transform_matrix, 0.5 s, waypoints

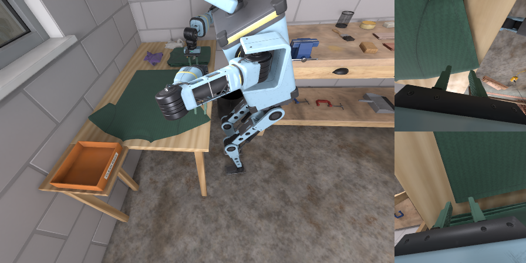R 321 -338 856, 0 -1 -100, 99 -13 0, 39. L 283 166 852, 4 33 -94, -99 13 0, 41. Base. Camera 256 821 1481, 6 -63 -77, -100 1 -8
right matrix: 0.127 0.992 -0.005 0.321 0.992 -0.127 -0.007 -0.338 -0.008 -0.004 -1.000 0.856; gripper: 0.039
left matrix: -0.122 -0.992 0.041 0.283 -0.935 0.128 0.332 0.166 -0.334 0.002 -0.942 0.852; gripper: 0.041
base: 0.000 0.000 0.000

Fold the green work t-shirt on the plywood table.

right matrix: 0.128 0.992 -0.004 0.322 0.992 -0.128 -0.007 -0.331 -0.008 -0.003 -1.000 0.827
left matrix: -0.121 -0.992 0.041 0.269 -0.935 0.128 0.331 0.181 -0.334 0.002 -0.943 0.825
